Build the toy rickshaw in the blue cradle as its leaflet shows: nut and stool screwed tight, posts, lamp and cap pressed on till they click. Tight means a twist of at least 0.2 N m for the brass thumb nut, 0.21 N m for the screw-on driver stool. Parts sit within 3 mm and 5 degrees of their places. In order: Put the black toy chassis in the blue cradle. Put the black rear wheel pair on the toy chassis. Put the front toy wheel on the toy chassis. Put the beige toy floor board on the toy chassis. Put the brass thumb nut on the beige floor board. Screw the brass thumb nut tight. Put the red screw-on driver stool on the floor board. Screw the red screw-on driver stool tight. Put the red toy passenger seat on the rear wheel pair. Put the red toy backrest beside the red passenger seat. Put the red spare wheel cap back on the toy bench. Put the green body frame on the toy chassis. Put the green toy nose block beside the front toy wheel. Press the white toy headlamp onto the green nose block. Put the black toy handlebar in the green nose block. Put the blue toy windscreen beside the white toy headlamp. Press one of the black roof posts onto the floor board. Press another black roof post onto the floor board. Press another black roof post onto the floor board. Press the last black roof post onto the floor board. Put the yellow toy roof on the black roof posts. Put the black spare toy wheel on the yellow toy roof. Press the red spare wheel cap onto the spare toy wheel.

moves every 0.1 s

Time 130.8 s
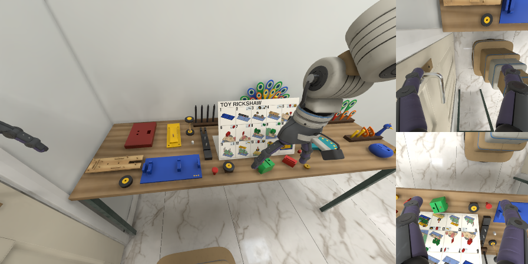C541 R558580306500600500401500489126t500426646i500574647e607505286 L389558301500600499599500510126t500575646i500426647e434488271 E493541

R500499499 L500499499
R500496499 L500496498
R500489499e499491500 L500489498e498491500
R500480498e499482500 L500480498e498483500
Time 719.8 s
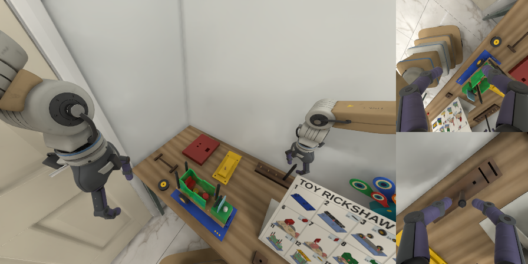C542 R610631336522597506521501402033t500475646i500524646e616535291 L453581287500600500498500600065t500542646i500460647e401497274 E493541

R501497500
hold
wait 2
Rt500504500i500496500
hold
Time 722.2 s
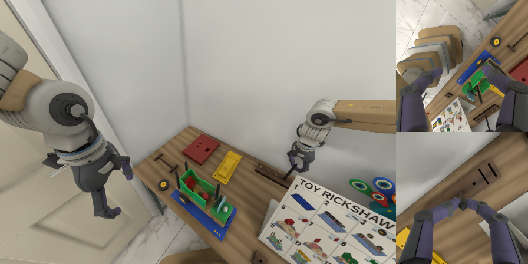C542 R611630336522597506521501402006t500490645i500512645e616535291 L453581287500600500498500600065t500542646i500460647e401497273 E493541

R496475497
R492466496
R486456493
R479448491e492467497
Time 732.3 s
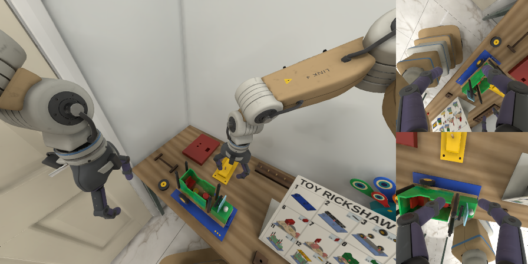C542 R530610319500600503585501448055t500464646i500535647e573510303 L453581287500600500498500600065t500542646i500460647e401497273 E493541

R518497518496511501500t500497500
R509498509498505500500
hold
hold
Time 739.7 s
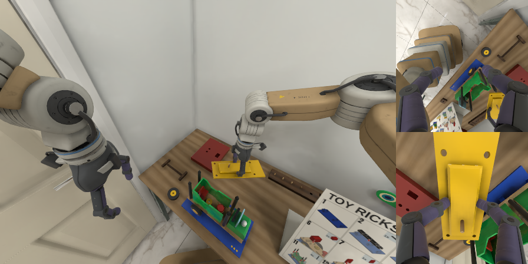C542 R541624332501600502495502400041t500473645i500530646e584531308 L454580287500600500498500600065t500542646i500460647e402497273 E493541

R477458476499542501500e486466496
R479463478498538501500e486469494
R485471483498529500500e488477495
R490480488499520500500e490484496
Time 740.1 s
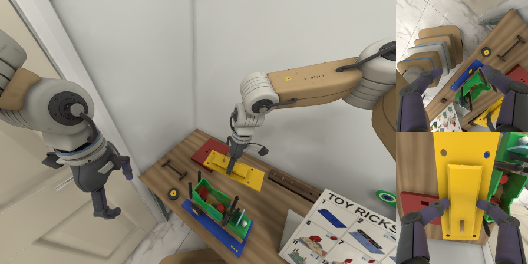C542 R533609324501600501445501417041t500473645i500530646e579519306 L454581287500600500498500600065t500542646i500460647e402497273 E493541

R494489493499510500500e494491498
hold
hold
hold
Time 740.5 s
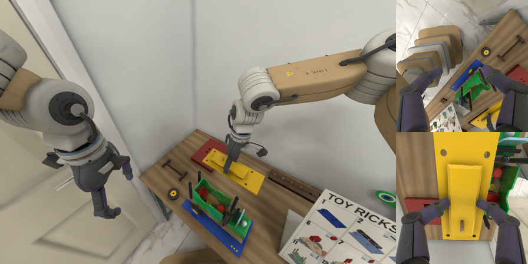C542 R531607323501600500438501422041t500473645i500530646e578517305 L454581287500600500498500600065t500542646i500460647e402497273 E493541

R497498494
R492498489
R485499481500500501500
R479500475
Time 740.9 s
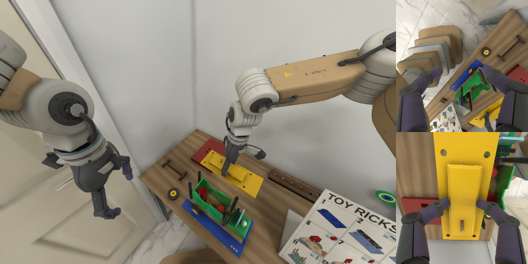C542 R528607319500600500438501422041t500473645i500530646e576517305 L454581287500600500498500600065t500542646i500460647e402497273 E493541

R475500470
R475500469
R477501471499500500500
R482502476
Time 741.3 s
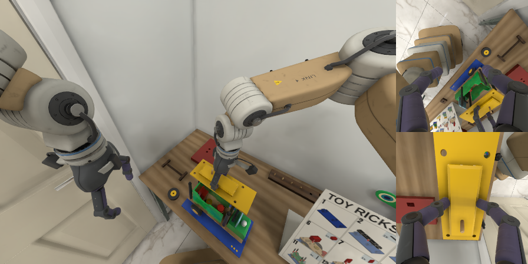C542 R518608308500600500438500422041t500473645i500530646e568517306 L454581287500600500498500600065t500542646i500460647e402497273 E493541

R488503484
R494503491
R498501496500500501500
hold
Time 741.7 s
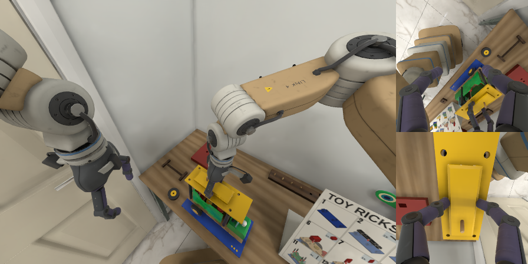C542 R515610303500600500438500422041t500473645i500530646e564519306 L454581287500600500498500600065t500542646i500460647e402497273 E493541

hold
hold
hold
R501499499
R501501499
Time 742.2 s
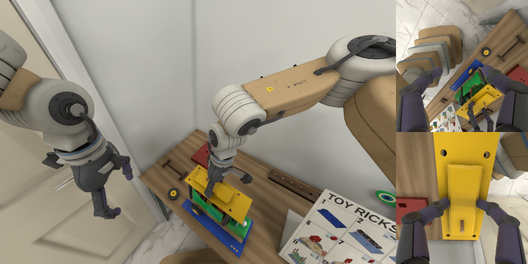C542 R515610304500600500437500422041t500473645i500530646e564519306 L454581287500600500498500600065t500542646i500460647e402497273 E493541

R501502499
R500503499
R500504499
R500505498
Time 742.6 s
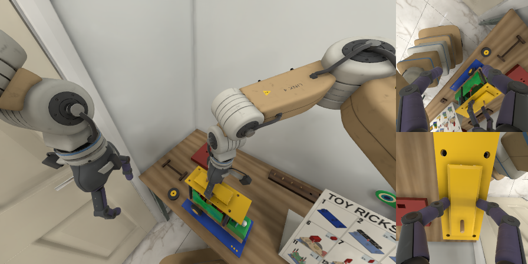C542 R515612304500600500437500422041t500473645i500530646e564520307 L454581287500600500498500600065t500542646i500460647e402497273 E493541

R501505498
R501504499
R501504499
R501503499
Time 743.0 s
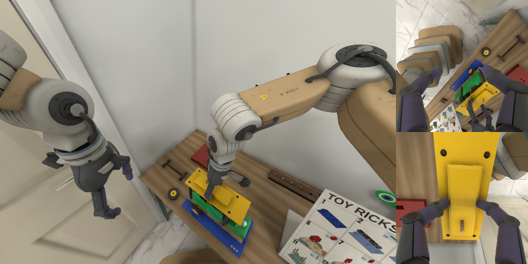C542 R515614303500600500437499422041t500473645i500530646e564522307 L454581287500600500498500600065t500542646i500460647e402497273 E493541

R501502499
R500501499
R500501499
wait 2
R500498499
hold
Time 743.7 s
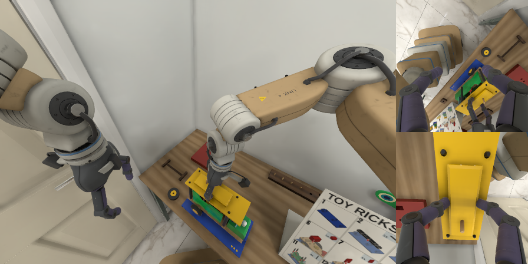C542 R515615304500600500437500422041t500473645i500530646e563522308 L454581287500600500498500600065t500542646i500460647e402497274 E493541

hold
R501499499
Rt500521493i500468489 L500501499t500501500i500498500
Rt500504499i500494499 L500507499
Rt500498500i500501500 L499515500t500504500i500496500
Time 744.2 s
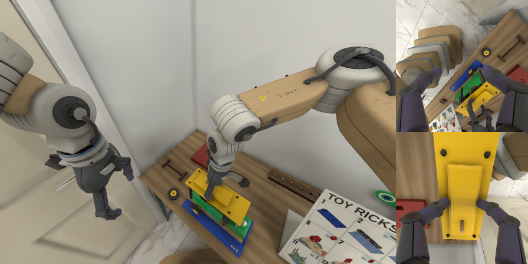C542 R515615304499600500437499422043t500472645i500531646e563522308 L453583287500600500498500600067t500542646i500458647e402498274 E493541

R501500499t500496500i500503500 L499525501t500503500
R500499499t500491500i500507500 L499529502t500503500i500496500
R501494499t500490500i500508500 L499525501t500502500
R501487498t500491501i500508501 L500515500500500500500
